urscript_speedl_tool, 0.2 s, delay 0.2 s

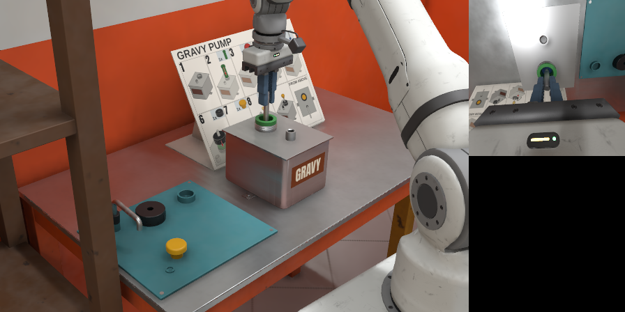R 74 517 1237, 0 100 1, -72 0 -69, 11. Base. Camera 1480, 0 47 88, 100 -1 0

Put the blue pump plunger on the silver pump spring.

speedl(in_tool([0.002, 0.004, -0.010, -0.01, 0.00, -0.63]), a=5)
rq_move(137)
set_base([0.000, 0.000, 0.00])
